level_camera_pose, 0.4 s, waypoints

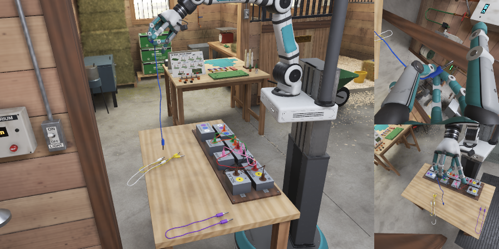R -153 166 1210, -73 63 -24, -67 -64 37, 10, tips 0 -14 145, 100 -32 140, 8 10 145, -8 10 145, -100 -32 140. Base. Camera 891, -2 42 91, 100 5 0
R462542552427563476433436537010t500500500i500500500m500500500r500500500l500500500 B500500500

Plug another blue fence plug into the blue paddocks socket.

R462567574435575487428445543018t499532474m497474483r505474483l499500500
